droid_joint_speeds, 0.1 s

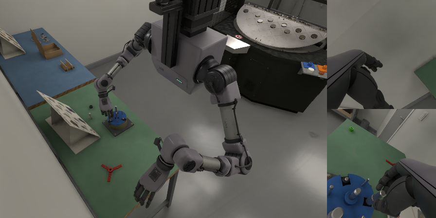R joints -31 47 106 81 -55 -77, 246 -376 136, 2 2 -100, 34 94 2, 18, tips 15 30 124, 22 63 125, 5 63 125, -11 40 66, -27 38 59. L joints 9 40 127 -145 92 -157, 441 269 409, 0 0 -100, -100 0 0, 96, tips 15 12 123, 26 -105 124, 5 -106 125, -16 -106 122, -40 -102 103. Torso joints 737. Base. Camera 650 517 1193, -50 -48 -72, -73 68 5

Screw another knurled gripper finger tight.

[0.83, -0.53, -0.40, -0.54, -1.99, -1.51, 0.81, 0.000, 0.000, 0.000, 0.000, 0.000, 0.000, 0.000, 0.000, 0.000, 0.000, 0.000, 0.000, 0.000, 0.000, 0.000, -0.01, -0.01, 0.01, -0.01, 0.00, 0.00, 0.00, 0.000, 0.000, 0.000, 0.000, 0.000, 0.000, 0.000, 0.000, 0.000, 0.000, 0.000, 0.000, 0.000, 0.000, 0.000, 0.001, 0.000, 0.000, 0.00]
